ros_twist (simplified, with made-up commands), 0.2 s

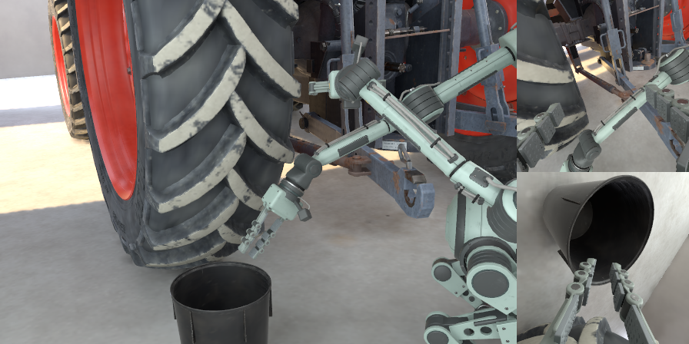R 730 199 332, 49 41 -77, 49 60 63, 24. L 517 131 712, 30 -93 -21, -95 -30 -1, 116. Camera 279 1309 885, 34 -90 -29, -94 -34 -4

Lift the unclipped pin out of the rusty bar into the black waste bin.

right_twist: {linear: {x: 0.021, y: 0.019, z: 0.054}, angular: {x: 0.13, y: -0.01, z: -0.13}}
right_gripper: {position: 0.024}
left_twist: {linear: {x: 0.000, y: 0.000, z: 0.000}, angular: {x: 0.00, y: 0.00, z: 0.00}}
left_gripper: {position: 0.116}
